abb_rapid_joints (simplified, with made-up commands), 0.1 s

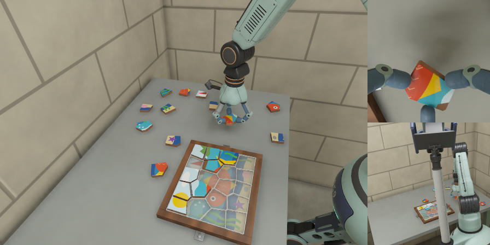R joints 24 29 113 6 30 103, 398 -187 50, 1 0 -100, -68 -74 0, 43, tips 0 -30 133, 26 14 133, -26 14 133. Torso joints 276. Base. Camera 315 467 580, 29 -71 -64, -94 -33 -5
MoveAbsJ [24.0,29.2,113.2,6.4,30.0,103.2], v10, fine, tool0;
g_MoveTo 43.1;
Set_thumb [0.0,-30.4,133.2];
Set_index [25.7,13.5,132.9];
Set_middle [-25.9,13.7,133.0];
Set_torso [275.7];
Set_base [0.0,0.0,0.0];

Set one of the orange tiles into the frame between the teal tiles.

MoveAbsJ [19.9,28.0,115.3,5.9,29.0,89.7], v300, fine, tool0;
g_MoveTo 28.2;
Set_thumb [0.0,-26.8,131.7];
Set_index [16.7,9.8,128.9];
Set_middle [-16.9,9.9,128.9];
Set_base [0.0,-0.1,0.0];
